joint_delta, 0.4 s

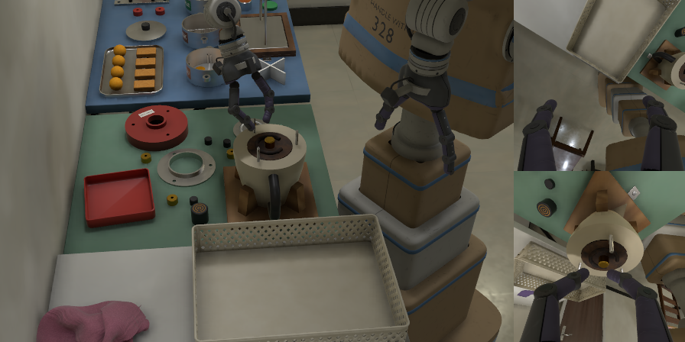R joints 102 52 -104 121 -53 12 -21, 341 -171 208, 0 50 -87, -100 -6 -3, 26, tips 0 -24 146, 0 19 146. L joints 149 27 -119 114 -70 46 -98, 332 222 381, 0 0 -100, 0 -100 0, 126, tips 0 75 146, 0 -74 147. Torso joints 480. Base. Camera 1102 774 1103, -47 -59 -65, -78 63 0

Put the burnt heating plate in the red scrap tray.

R460514516544548442586504t500499500i500504501 L500500500500500500500500 B500500500
